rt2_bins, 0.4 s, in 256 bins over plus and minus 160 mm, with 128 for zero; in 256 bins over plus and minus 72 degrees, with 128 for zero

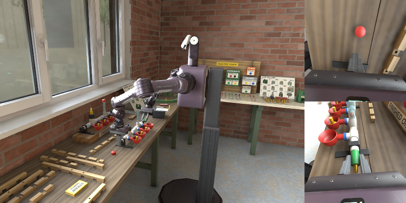R 450 -114 49, 2 81 -59, 100 -2 0, 23. L 458 348 46, 0 2 -100, 100 0 0, 0. Base. Camera -128 1502 692, 29 -92 -27, -95 -30 2

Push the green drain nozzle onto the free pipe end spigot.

0 129 118 128 127 128 128 158 127 138 128 128 128 128 255 128 128 128
